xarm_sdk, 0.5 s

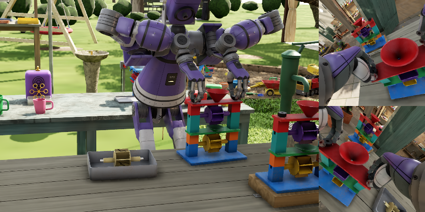R 517 -77 251, 0 0 -100, 98 20 0, 20, tips 15 27 124, 24 61 125, 6 63 125, -10 40 62. L 509 101 251, 0 0 -100, -97 -22 0, 19, tips 16 -28 124, 24 -63 125, 6 -62 125, -10 -40 59. Base. Camera 2097 -772 665, -91 32 -25, 32 95 4
right.set_servo_cartesian([516.9, -77.0, 250.6, -180.0, -0.2, 101.3])
right.set_gripper_position(181)
right.move_thumb(14.6, 27.0, 123.9)
right.move_index(24.2, 61.3, 125.1)
right.move_middle(6.4, 63.5, 125.2)
right.move_ring(-9.7, 40.0, 62.2)
left.set_servo_cartesian([508.7, 101.2, 251.1, 179.9, -0.1, -77.0])
left.set_gripper_position(172)
left.move_thumb(15.7, -28.3, 124.3)
left.move_index(23.9, -63.4, 125.3)
left.move_middle(5.8, -62.1, 125.0)
left.move_ring(-9.6, -40.2, 59.1)
base.move(0.0, 0.0, 0.0)

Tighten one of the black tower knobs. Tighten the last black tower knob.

right.set_servo_cartesian([516.7, -76.2, 250.4, -180.1, -0.2, 56.5])
right.set_gripper_position(43)
right.move_thumb(16.9, 43.5, 119.4)
right.move_index(22.2, 53.4, 122.1)
right.move_middle(5.8, 54.0, 121.7)
right.move_ring(-9.7, 41.1, 57.1)
left.set_servo_cartesian([508.4, 102.3, 251.0, 179.9, -0.2, -123.3])
left.set_gripper_position(34)
left.move_thumb(15.7, -46.5, 118.7)
left.move_index(22.8, -53.8, 122.7)
left.move_middle(5.7, -54.9, 121.9)
left.move_ring(-10.6, -42.1, 56.1)
base.move(0.0, -0.1, 0.0)
